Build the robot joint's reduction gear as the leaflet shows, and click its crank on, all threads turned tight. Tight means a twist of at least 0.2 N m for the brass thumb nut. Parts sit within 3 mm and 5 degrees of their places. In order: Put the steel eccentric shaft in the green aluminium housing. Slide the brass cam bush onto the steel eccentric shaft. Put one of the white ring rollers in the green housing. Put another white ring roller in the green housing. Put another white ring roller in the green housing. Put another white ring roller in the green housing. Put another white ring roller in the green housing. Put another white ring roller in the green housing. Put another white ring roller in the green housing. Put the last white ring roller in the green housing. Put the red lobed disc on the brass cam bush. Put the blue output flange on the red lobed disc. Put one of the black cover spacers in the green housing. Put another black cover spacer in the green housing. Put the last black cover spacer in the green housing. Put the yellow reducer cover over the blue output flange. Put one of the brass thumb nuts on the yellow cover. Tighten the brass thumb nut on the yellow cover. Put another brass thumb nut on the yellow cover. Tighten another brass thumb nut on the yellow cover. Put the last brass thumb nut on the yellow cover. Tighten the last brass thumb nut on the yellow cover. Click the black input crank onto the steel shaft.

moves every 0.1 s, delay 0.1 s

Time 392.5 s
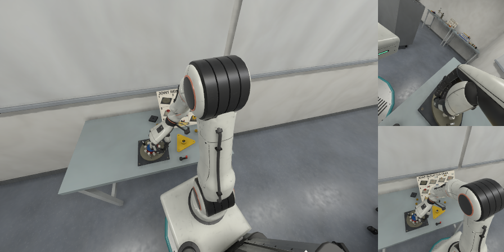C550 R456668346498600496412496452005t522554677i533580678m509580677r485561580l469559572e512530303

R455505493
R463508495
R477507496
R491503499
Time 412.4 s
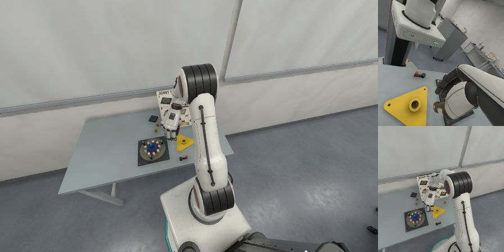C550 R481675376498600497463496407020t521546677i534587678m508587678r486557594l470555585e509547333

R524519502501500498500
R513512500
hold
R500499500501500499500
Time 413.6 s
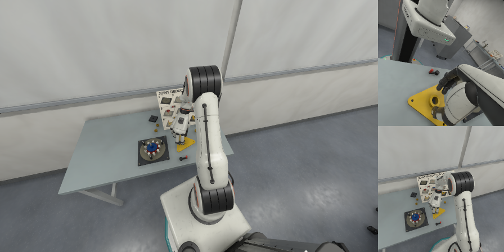C550 R492684378500600499463499407050t521531677i534602678m509603678r486557594l470555585e512550337

hold
R501502498
R500508498
R500513499
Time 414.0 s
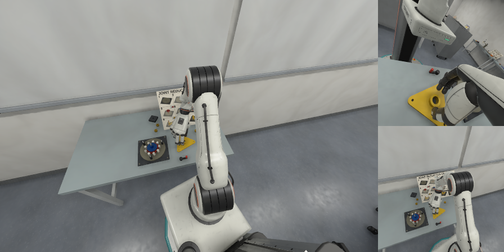C550 R492685378500600499463499407051t521531677i534602678m509603678r486557594l470555585e512550337

R500513500
R501510499
R501505498
hold
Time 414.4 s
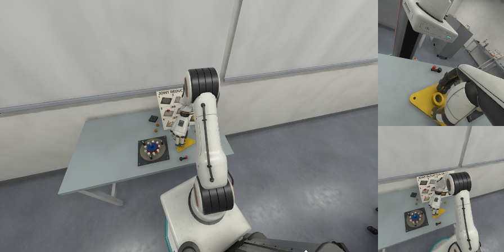C550 R492691378500600499463499407051t521531676i534602678m509603678r486557594l470555585e512552340

R500502499
R500501499500500500500t501499500
hold
hold
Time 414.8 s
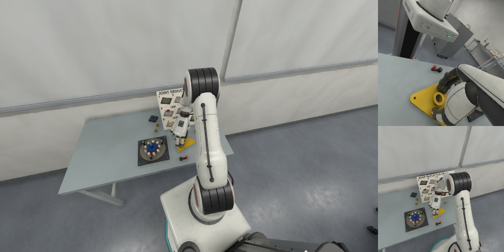C550 R492691378500600500463500407051t521531676i534602678m509603678r486557594l470555585e512552340

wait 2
Rm499500500
hold
Rt501499501
hold
Rt501502500i500498500m500498500
Rt500505500i500496500m501496500
R501500499t500505500m501496500
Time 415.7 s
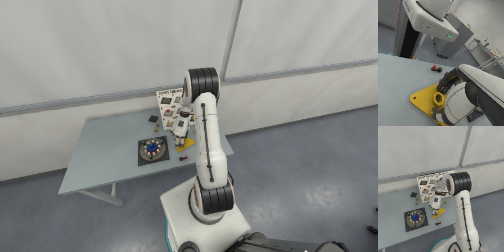C550 R492691378500600500463500407048t521531677i534600678m509600678r486557594l470555585e512552340

Rt500505500i500496500m500495500
Rt500505500i500496500m500495500
Rt500505500i500496500m500495500
Rt500506499i500496500m500495500
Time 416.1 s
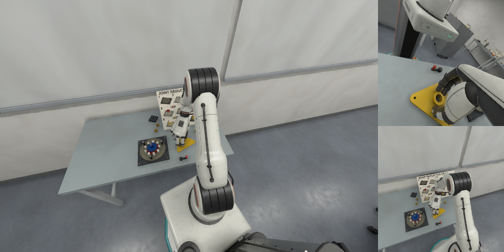C550 R492691378500600500463500407039t521536677i534596678m509595678r486557594l470555585e512552339

Rt500506499i500496500m500495500
Rt500505500i500496500m500501500
Rt500502500i499500500m500499500
Rt501508498i499497499m500496498r500501497l501501497
R500501499t501513496i499494498m500492497r500500496l501501496
R500499499t501514496r500500496
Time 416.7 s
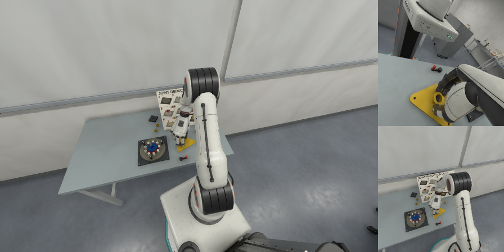C550 R492691378500600499463500407031t521540676i534593678m509592678r486557592l470556583e512552340

R499492498500498500500t501514497i499493499m499492498r500500496l501501496
R496483498500497500500r500500496
R486475495500494500500i499493498r500500496l500501497
R475471492500491500500r499501496l500500497
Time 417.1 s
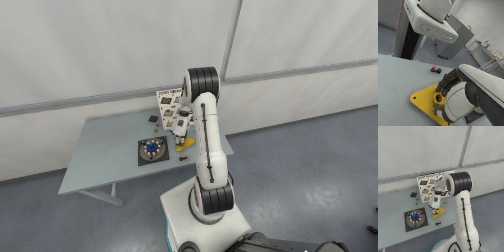C550 R490686377500600500466500406030t521541676i534592678m508591678r486557587l470557578e510549336

R466472489500490500500r499501496l500501497
R461475488499491500500
R459478488499490500500r500501497l500501497
R459480488499490500500
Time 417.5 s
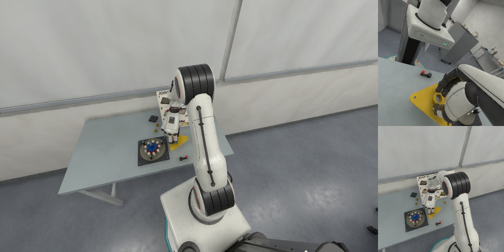C550 R475675373501600500480500402030t521540676i534592678m508591678r486558583l469558575e503546330

R457482487499491501500r500502498l500501498
R457485487500491501500
R457487487500490501500
R457490486499490501500r499502499
